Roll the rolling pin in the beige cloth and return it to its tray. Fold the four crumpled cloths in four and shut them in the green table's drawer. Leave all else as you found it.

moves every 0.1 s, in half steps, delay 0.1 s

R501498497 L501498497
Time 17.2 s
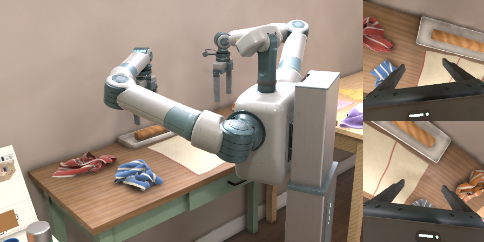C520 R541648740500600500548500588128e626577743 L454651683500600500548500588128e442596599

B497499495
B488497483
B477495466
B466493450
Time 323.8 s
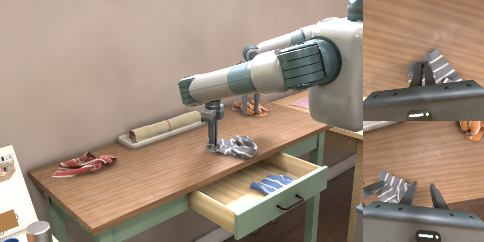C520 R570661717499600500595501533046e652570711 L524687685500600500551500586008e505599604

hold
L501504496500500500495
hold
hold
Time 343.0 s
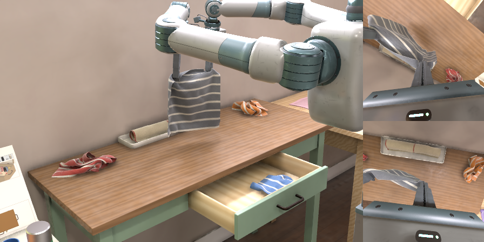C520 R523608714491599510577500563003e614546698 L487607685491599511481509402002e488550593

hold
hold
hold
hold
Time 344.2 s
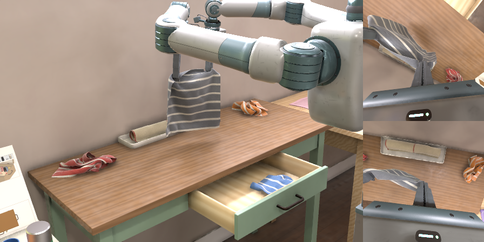C520 R523608714491599511577500564003e614546698 L487607685491599511480509402002e488550593

R501502510502492499500 L490502501499530504500
R499502511504490501500 L488504502498534507500e506498506
R500502513504488501500e492502496 L488504502500536506500e504500507
R500502513504488501500e494500496 L488502502498538507500
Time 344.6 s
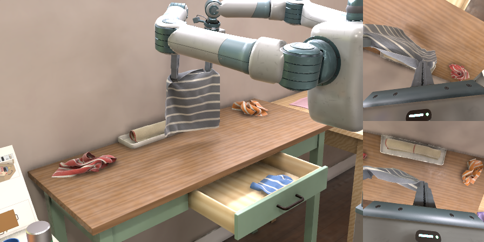C520 R522609716491599512574499567003e614547697 L485608686490599511464507407002e488550593

R500502513504488501500 L488502502500538506500
R500502513504488501500 L488502502498536507500
R500502513504488499500 L488504502497536505500
R501502510504490499500 L490504503497530505500
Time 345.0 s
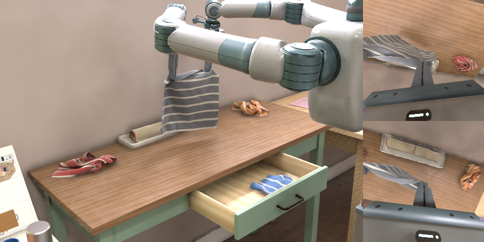C520 R522609718489599513569498572003e614546697 L483609687490599513445505417002e488550592

R502500508502492499500 L492502501499524504500
L496500499
L499498496501508502500
R504498499
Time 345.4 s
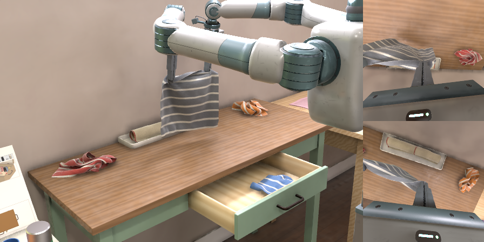C520 R522610720489598513566497575003e614547698 L482610687490599513435504424002e488551593

hold
hold
hold
hold
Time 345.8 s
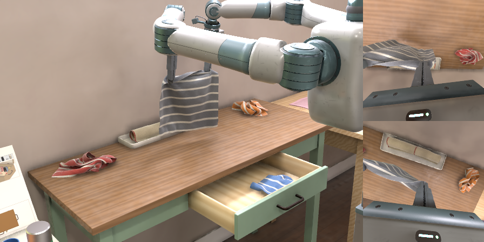C520 R522610720489598513566497575003e614547698 L482610687490599514434504425002e488551592

hold
hold
hold
hold
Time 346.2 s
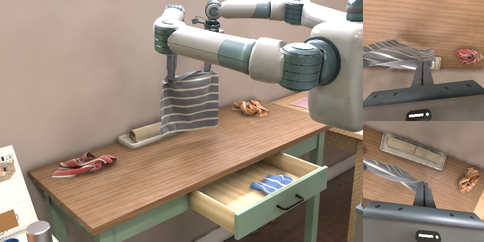C520 R522610720489598513566497575003e614547698 L482610687490599514434504425002e488551592

hold
hold
hold
hold
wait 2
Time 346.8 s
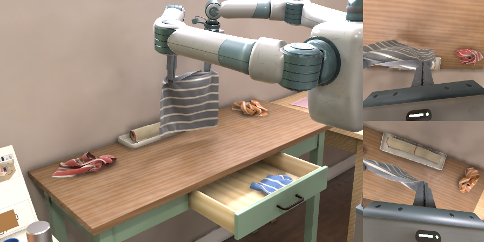C520 R522610720489598513566497575003e614547698 L482610687490599514434504425002e488551592

hold
hold
R505496496 L503496495
R514494485 L511494484500496500500
R526492470499504498500 L524490469497494499500
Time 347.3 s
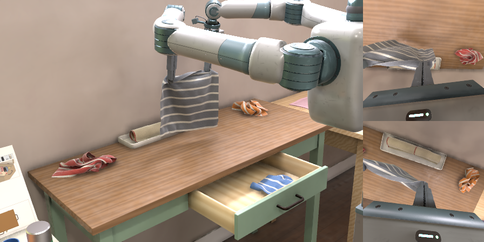C520 R522610720489598513566497575003e614547698 L482610687490599514434503425002e488551592

R542488448497508497500 L540488449497490497500
R555486429494512496500 L556484433497488497500
R564486418492512496500e542486518 L565486422496484495500e474490458
R566488413492514496500 L569488416494484496500
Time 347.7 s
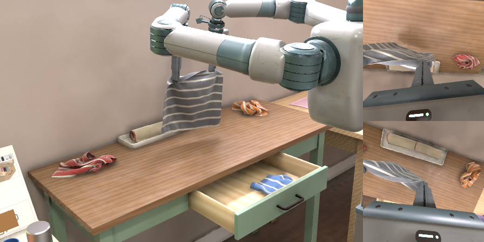C520 R528609712490599513569498572003e619545700 L488608680490599512437504422002e485550588

R568492412492514496500 L569492414494484494500
R568494412492514496500 L569494414494484494500
R569496414492514494500 L569496416494484494500
R568498412492512494500e530492509 L569498416494486494500
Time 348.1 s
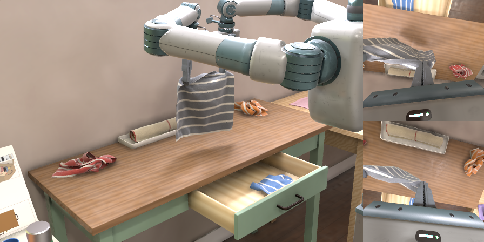C520 R538607699492599510574499567003e627543703 L499607667492599509444503417002e480549580

R571500409492508494500e532492508 L574500411494490494500e482496466
R578504403492504494500e535494510 L578504403492494494500
R582512397492502494500e533502510 L582510397492496494500
R584518397492502494500e528506510 L584516397491498492500
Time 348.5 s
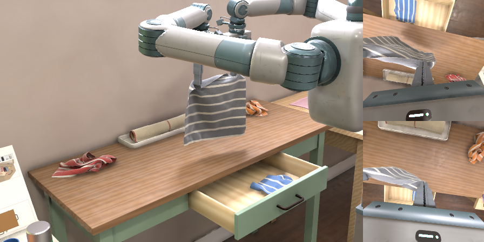C520 R549608684495600506577500564003e633541705 L510608653495600506448503414002e477548574

R576524406491500492500e520512508 L576524404491498492500
R566530417491500492500e515514508 L567530415491500492500
R548538440 L547540438492500494500
R531550465494500496500 L529550461
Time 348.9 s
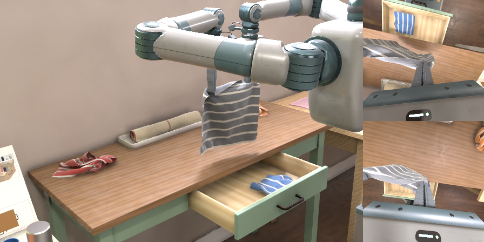C520 R561612670498600502577500564003e638542706 L522612639498600502449501414002e475549569

R513570487 L512570486
R501590502 L500590500
R491600511 L491598511
R487598517 L487598517
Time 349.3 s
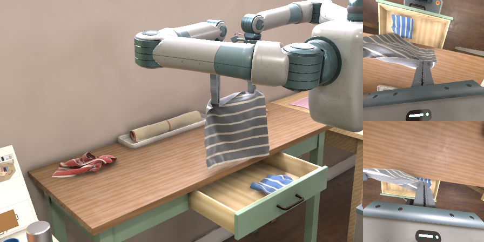C520 R563624668500600500577500564003e638548707 L524624636500600500449500414002e474556568

R479590526503500501500 L478590528503500501500
R472582537505500503500 L470582537503500503500
R462576550e478546497 L461576549506500504500e508538516
R454572559506500504500e477542495 L454572557e512538523
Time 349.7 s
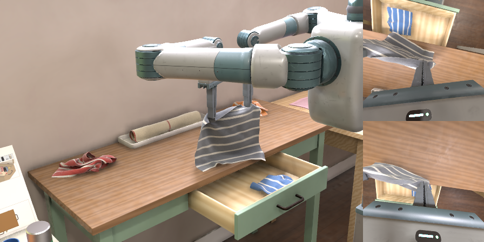C520 R559638672500600501577499564003e635558708 L520638641499600500449500414002e474565570

R450570565e474542492 L449570563506498504500e512534523
R448568566506500504500e472542492 L446568566506500504500e510528518
R448566566506500506500e472542490 L448566566506500504500e519542532
R450564565506500506500 L449564563506500506500e518540530
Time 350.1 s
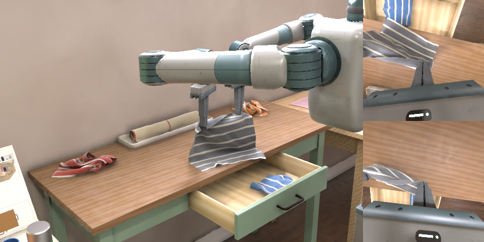C520 R551650683498600503577499564003e632565707 L512650651498600503449501414002e476571573

R451566562508500506500 L451564562506500506500
R452564564508500506500 L451564562509500508500
R450562565508500506500 L449560563508500506500
R448560566509500508500 L447560564508500506500
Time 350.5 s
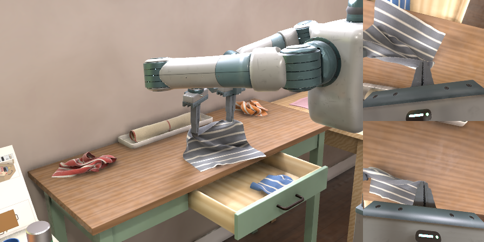C520 R542661693496600506577499564003e627571705 L504661662495600506449502414002e479577578

R448558566e461542477 L447558564508500506500
R446556566509500508500e456538474 L446556566509500508500
R447554568509502508500e453538471 L447554568509500508500
R445552569509500508500e451542468 L445552569509500508500
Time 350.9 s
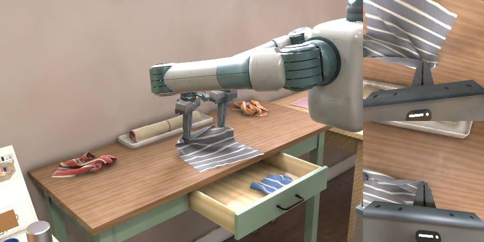C520 R534671704493599510577499564003e621578702 L495671672492599509448504414002e483583584

R445548571509500508500e444546464 L445550569509498508500
R445544571509500508500e443544460 L445546569509498508500
R452538560508500506500e446538459 L453538562509500508500
R461528549508500506500 L461528549
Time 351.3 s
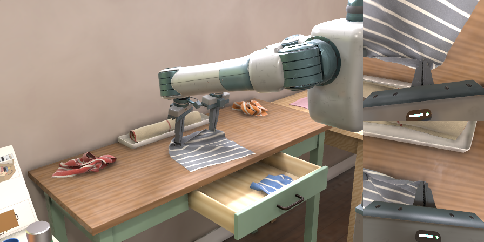C520 R525679715489598514577500564003e614584697 L486679683489599513449506414002e489588591

R476514529 L476514529506500504500
hold
hold
hold
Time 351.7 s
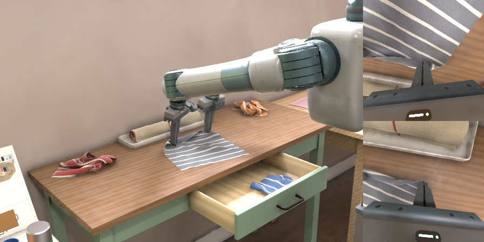C520 R520682720487598516577499564003e609588693 L482682689487598516448507415002e494591596

hold
L502498499
hold
R504498499500500500514 L501496502500500500514
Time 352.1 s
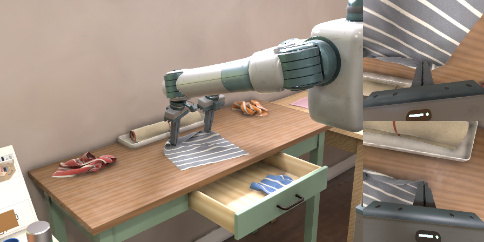C520 R520682720487598516577499564003e608588693 L482682689487598516448507415002e494591596

R504496499 L496494506
R504494499500500500527 L492492509500500500530
R501490497 L491490511
R501484497500502500509 L494486508500500500527
